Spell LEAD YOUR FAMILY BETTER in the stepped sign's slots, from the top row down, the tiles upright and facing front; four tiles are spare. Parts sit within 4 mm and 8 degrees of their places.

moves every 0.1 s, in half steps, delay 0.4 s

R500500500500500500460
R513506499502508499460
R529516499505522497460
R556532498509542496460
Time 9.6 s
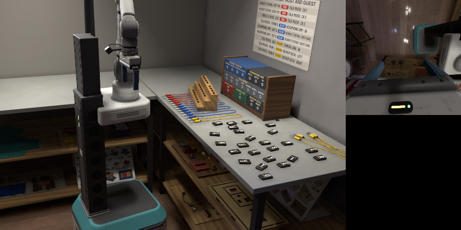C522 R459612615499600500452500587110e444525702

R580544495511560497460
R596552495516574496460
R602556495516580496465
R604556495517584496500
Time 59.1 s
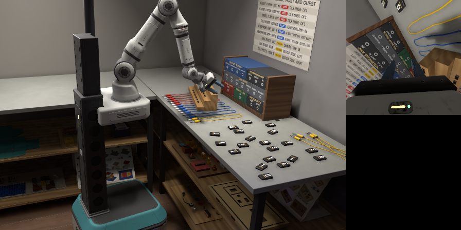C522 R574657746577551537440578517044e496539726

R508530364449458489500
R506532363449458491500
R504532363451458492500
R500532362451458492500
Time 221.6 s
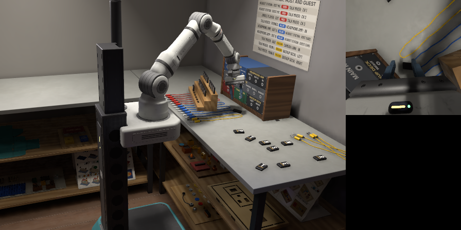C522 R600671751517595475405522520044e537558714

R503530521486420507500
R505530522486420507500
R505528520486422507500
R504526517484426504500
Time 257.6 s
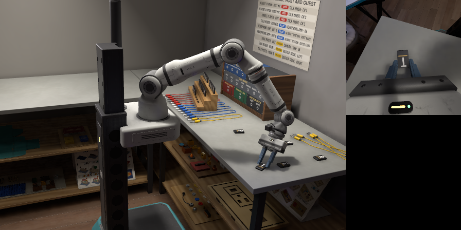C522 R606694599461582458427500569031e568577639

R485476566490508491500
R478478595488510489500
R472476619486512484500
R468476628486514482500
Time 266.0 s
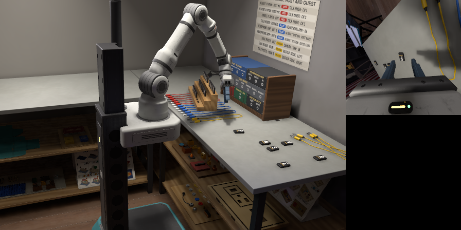C522 R581662713502582442498558582044e531547705

R562518384511502530500
R563520382513500528500
R563520382516500527500
R561522381516498525500
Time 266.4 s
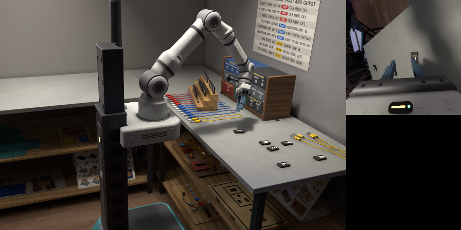C522 R595666689479581444486554583044e547553693

R559522381517498523500
R559524381518496519500
R559524381520496518500
R558524378521494514500
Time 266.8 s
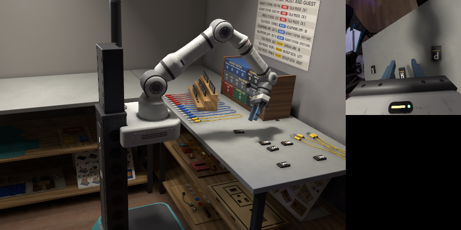C522 R607670666462579452477542588044e561563679

R556526378522492512500
R554526377521490507500
R551528379522490503500
R547528388521488499500
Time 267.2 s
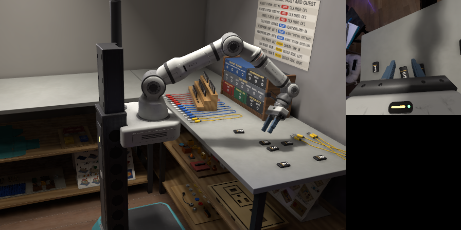C522 R619675642451578462471526592044e571576663

R536526408519490499500
R523526440513492499500
R507528471506496501500
R500524492501498502500
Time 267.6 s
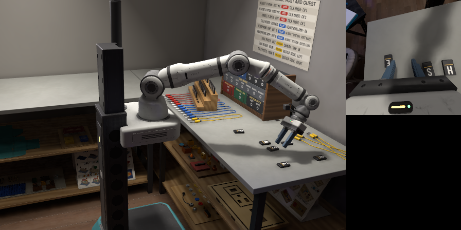C522 R630680618447580472465510593044e577594647

R498514500
hold
R500502500
hold
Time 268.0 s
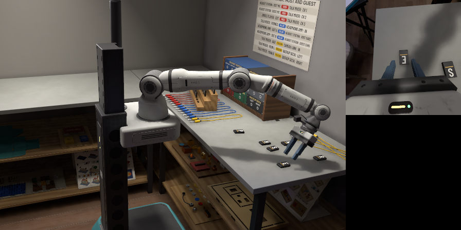C522 R635686604448582477460500592044e579609638

hold
hold
R490516499500504500500
R484532498500506500500
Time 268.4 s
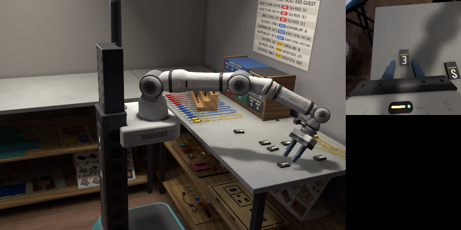C522 R635688604448582477460500592044e579611638

R484536498
R492528498
hold
R498506500
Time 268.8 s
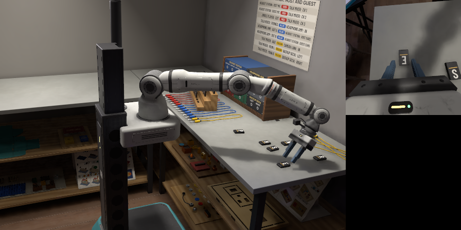C522 R634690604447582478461500592044e579611638

R498502500
R498502500500500500478
hold
hold
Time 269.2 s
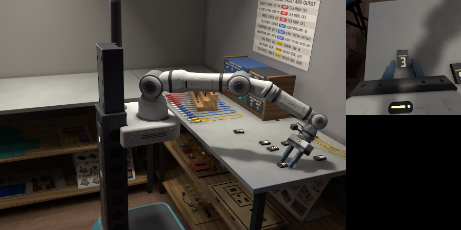C522 R632694604447582478462500593044e579612638

hold
hold
hold
hold
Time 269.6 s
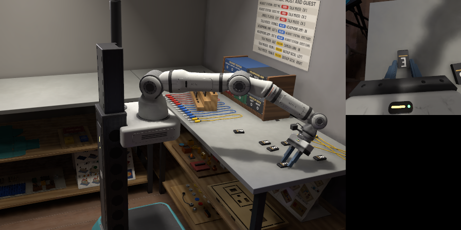C522 R632694603447582478462500593032e579612638

hold
R500486500
R500470502
R494462515503500497500
R484468537508500494500
R471472575514504493500
R459474605520506495500
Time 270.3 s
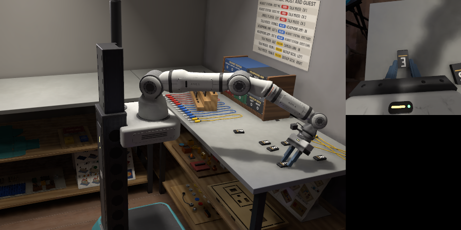C522 R632693604447582478462500593031e579611638

R451474622522506493500
R445474626521506491500
R445476628522508487500
R445476628520508486500
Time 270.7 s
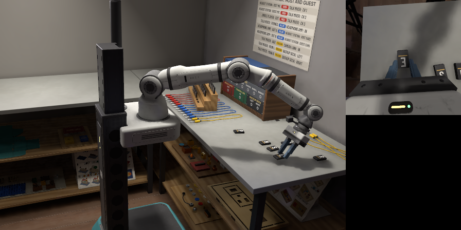C522 R628687614450585484463495593031e577597640

R445478626520508485500
R443478626518508484500
R443478628519510482500
R443476628517510482500
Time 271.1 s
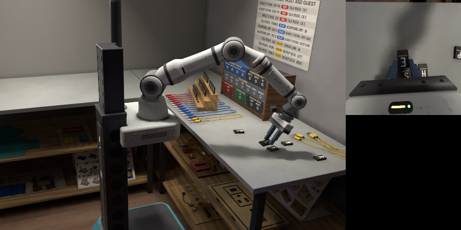C522 R617682638456590499466485593031e570576649

R443476626518510480500
R441476625516510479500
R440478623516510479500
R440478623514510479500
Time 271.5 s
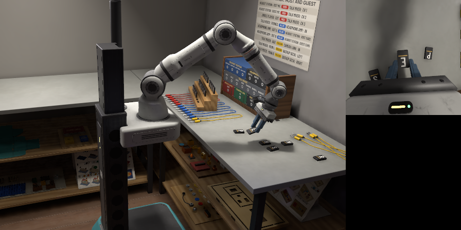C522 R606678663467594512470477593031e560560658

R442478622512510476500
R442478622509510473500
R440478621507510473500
R438478621507508473500
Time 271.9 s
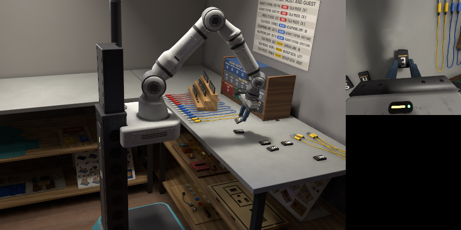C522 R594674688482596523472472592031e547547667

R438478621505506470500
R437478618503504470500
R437476618504504468500
R437476618504504468500
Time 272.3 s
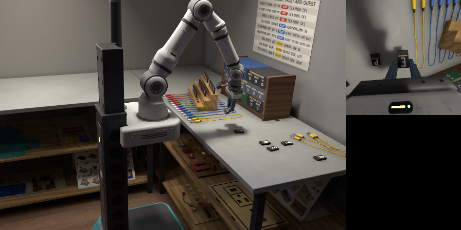C522 R582670712501596529473472592031e533538677

R437480618502506468500
R438482621501506465500
R440484621501506465500
R442488622499508465500
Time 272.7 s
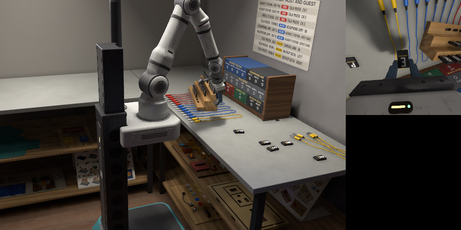C522 R569666735522593531471476593031e518533686

R444496622497512464500
R448504623497516462500
R453512620496518460500
R461520614494522459500
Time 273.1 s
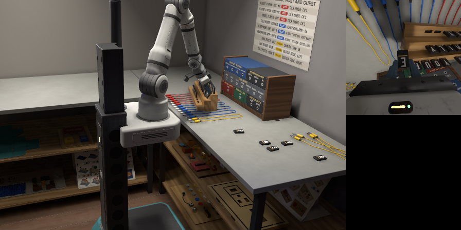C522 R557662758545584529470483594031e507533698

R471532598492524465500
R483542574495522472500
R496546540496514483500
R504544516498506491500
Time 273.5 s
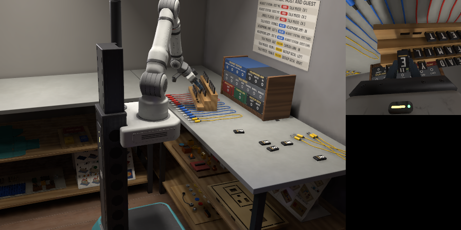C522 R547664782568570520478493597031e497542719

R503530503
R502514500
R500504500
hold
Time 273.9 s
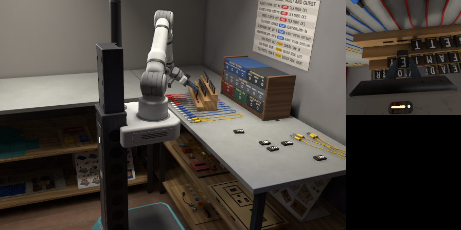C522 R544672795581558508490500600031e491559738

hold
hold
R500504500
R502510500
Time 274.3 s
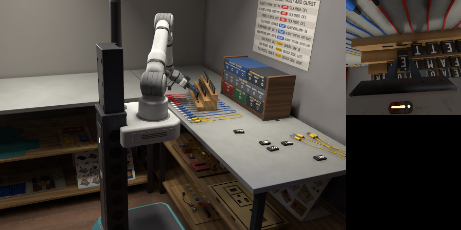C522 R545675795582557508490500600031e491563741

R502516500
R500520498
R499524498
R498524500
R500522500
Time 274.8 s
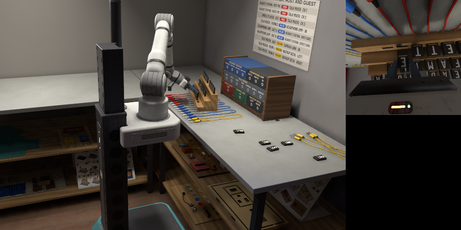C522 R545676796582557508490500600031e491563742

R500518500
hold
R500504500
hold
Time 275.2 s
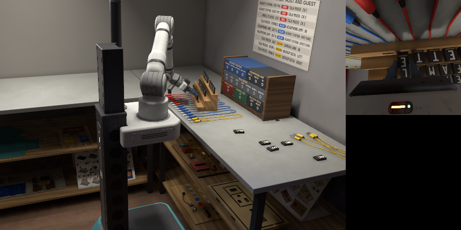C522 R545681795582557508490500600031e491566744

hold
R500502500500500500510
R500502500500500500504
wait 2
R494490499
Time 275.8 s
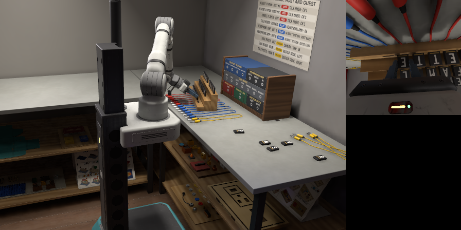C522 R545683795582557508490500600031e491568745

R482474498
R474460496
R477450492500498500500
R497438481500496500500
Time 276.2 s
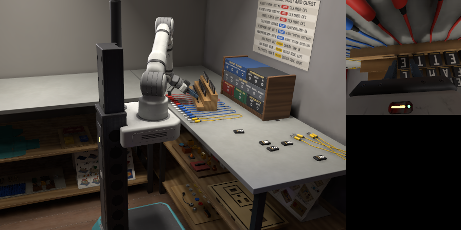C522 R545683795582557508490500599035e491568745

R521422464500496498500
R547412446499496498509
R567414432499496498500
R581426424499496498500
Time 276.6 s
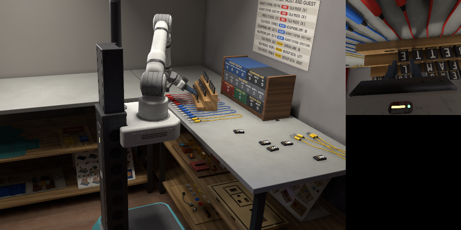C522 R541676795582557508490500599035e489563742

R589440417498496500500
R592458412497496503500
R595472409496496507500
R596486407496496509500
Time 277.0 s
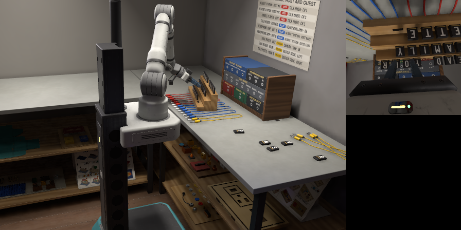C522 R549660785582556511486501599040e492549729

R598496407497496512500
R596506407497498514500
R594514406496498516500
R592522406496498516500
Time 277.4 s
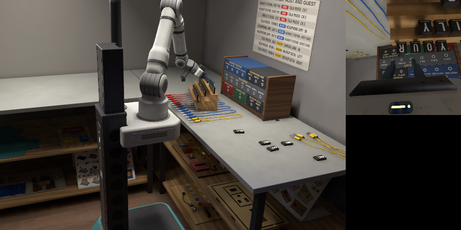C522 R567651768580558513483502599044e501539713

R591524403498498516500
R591526403498498518500
R589528403498498518500
R587530402499498518500
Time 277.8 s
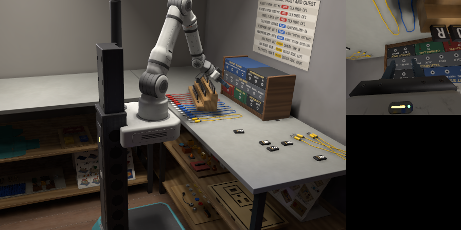C522 R586652750574566513480503598044e512535701

R583530399501498519500
R583528399501498519500
R583528399502496517500
R578526404502496517500
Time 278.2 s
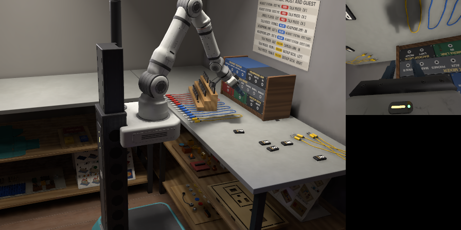C522 R604657730565575513478502598044e523536692

R568522412503496513500
R562520419501496511500
R565520415501494511500
R572522405503494513500
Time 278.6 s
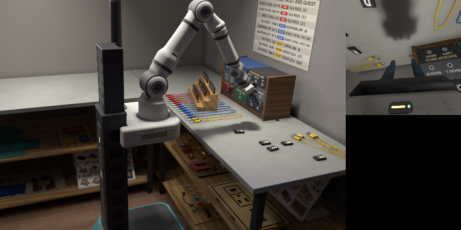C522 R621663711555582515476498597044e536541682

R576524395503494513500
R575524393501494513500
R575524393499492512500
R573522391499492512500
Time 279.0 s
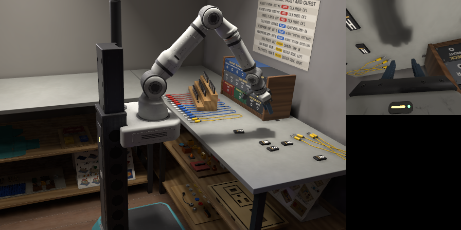C522 R634668693546587518473494596044e547547673

R572522388497492512500
R572522386494494509500
R570524386492494508500
R568524385490496508500
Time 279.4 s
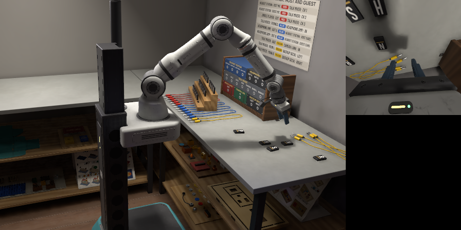C522 R649673672537591521469491595044e558557661

R567524383486496505500
R566522385485498502500
R556524401487498501500
R544524423489500501500
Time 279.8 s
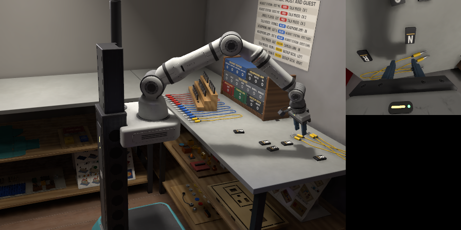C522 R664677650528594520466491593044e569573650

R527526457493500502500
R513528483
R504524499500500502500
R502512500
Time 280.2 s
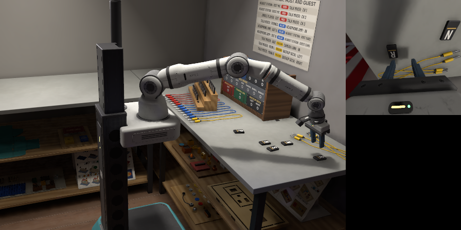C522 R676682627524596512464498593044e576595640

hold
hold
hold
hold
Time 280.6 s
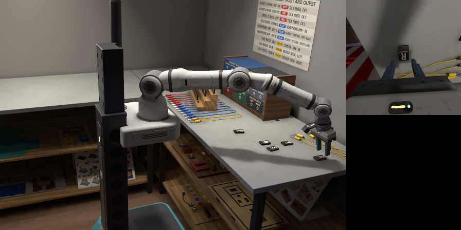C522 R680688622523597509464500593044e579608638

R500518502
R499534504500504500500
R499540504
R501528502
hold
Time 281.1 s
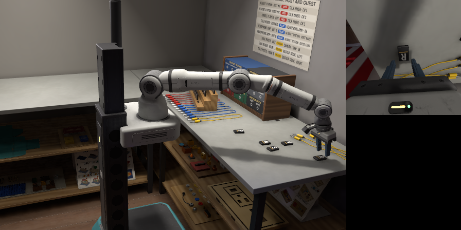C522 R680688622522597509464500593044e579609638

R500504500
hold
R500500500500500500478
hold
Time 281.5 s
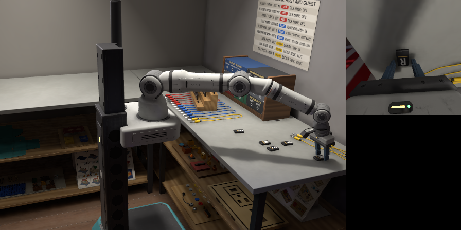C522 R680695622523597509465500594044e579613638

hold
hold
hold
hold
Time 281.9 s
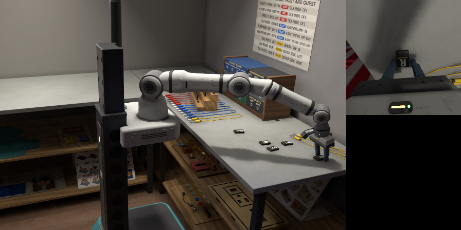C522 R680695622523597509465500594044e579613638

hold
hold
R500484500
R498470501
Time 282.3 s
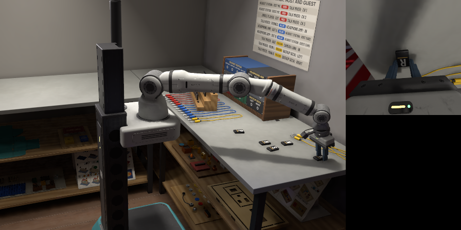C522 R680695622523597509466500594031e579614638

R488462514498502501500
R473470532497506505500
R453478562496508509500
R435484585495512513500
R421490600494512515500
R414496604493512513500
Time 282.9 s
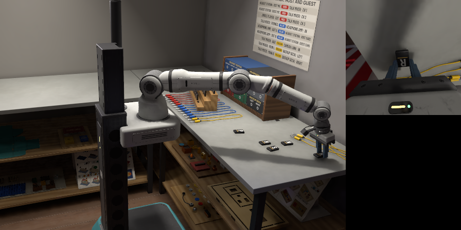C522 R679691623522597508466500594031e579608639

R410502603494512509500
R410500601493512504500
R411500599495510503500
R409500599496508501500
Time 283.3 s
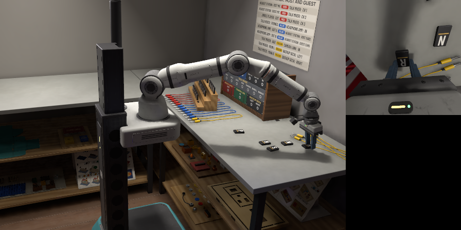C522 R668687638516599503473501596031e576589648

R408500596497508497500
R408498596497508495500
R408498596500508494500
R409500597501506494500
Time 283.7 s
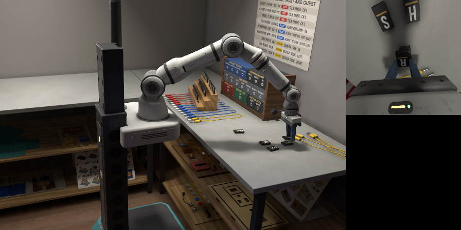C522 R650688658513599497480505598031e569572661

R408500596506504493500
R408500594508504492500
R412502585508504492500
R423506575510504494500
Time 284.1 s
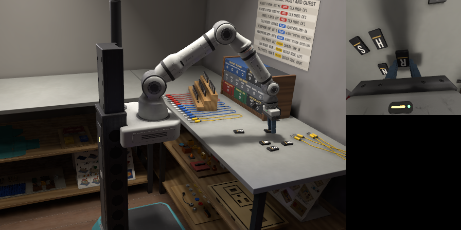C522 R632687678516599495486508599031e560561672

R445512556509502496500
R466516535507502498500
R486524515
R495530505500500498500
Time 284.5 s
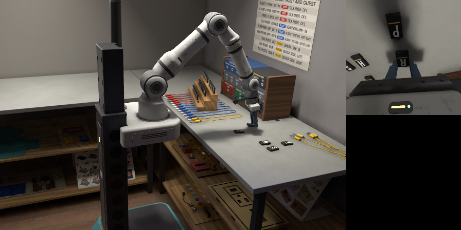C522 R614687696522598498489504599031e551553682

R500530500
R500524498
R500512498
R500506500
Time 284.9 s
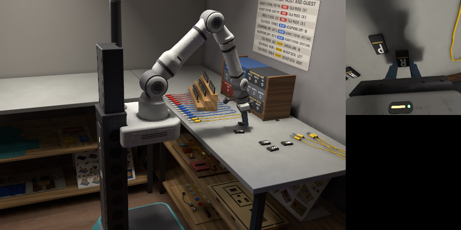C522 R605691705524597502491500600031e549552687

hold
hold
R500502500500500500513
R500500498500500502500
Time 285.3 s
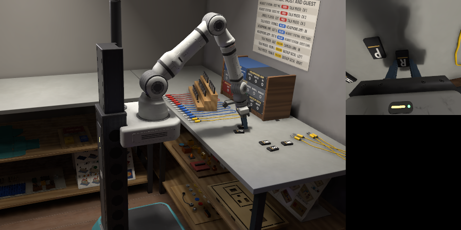C522 R605695705525597503490500600031e551555688

R500496498499500504500
R500494498498500508500
R500494498497498520500
R498496500497500536500
